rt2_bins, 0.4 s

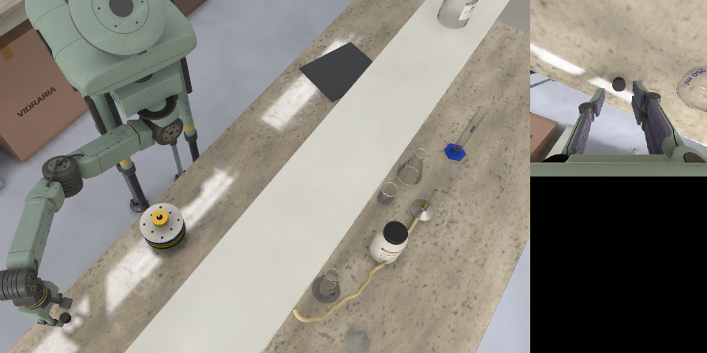R 599 -527 970, 0 0 -100, 72 -70 0, 44. Base. Camera 1169 -273 2219, -41 31 -86, 58 82 2

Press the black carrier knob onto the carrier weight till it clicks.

0 128 127 111 128 128 128 161 128 128 128
